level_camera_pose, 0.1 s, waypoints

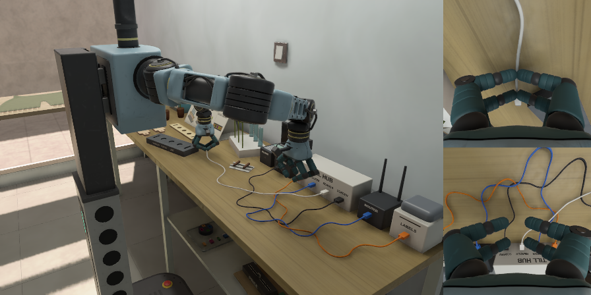R 215 472 900, 0 100 0, -50 0 87, 20, tips 19 -18 109, 19 18 109, -19 18 109, -19 -18 109. L -82 574 1399, 1 100 0, -98 1 -21, 0, tips 19 6 110, 19 -7 110, -19 -7 109, -19 7 109. Base. Camera 602, -1 37 93, 100 2 0
R554618475500600500450500587020t500500500i500500500m500500500r500500500 L479644600501600500402501479000t500500500i500500500m500500500r500500500 B500500500

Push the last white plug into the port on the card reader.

Rt500502500r500501500 L482624585500600499404500528001t500497498i500505497m500504497r500496497 B500499500
